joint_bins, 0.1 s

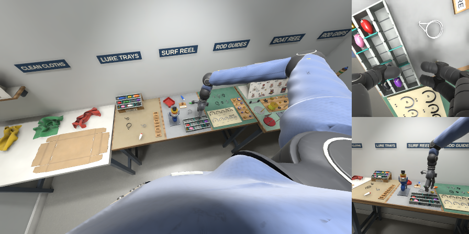R joints 77 54 -110 100 -61 -12 162, 662 -388 71, -2 1 -100, 89 -46 -2, 38, tips 0 -31 159, 15 29 160, -15 29 161. Torso joints 916. Head -15 56. Camera 125 -27 937, 54 -14 -83, -26 -97 0

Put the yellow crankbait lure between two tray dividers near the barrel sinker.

127 128 130 120 129 132 131 63 128 128 128 128 128 128 128 128 128 128 128 128
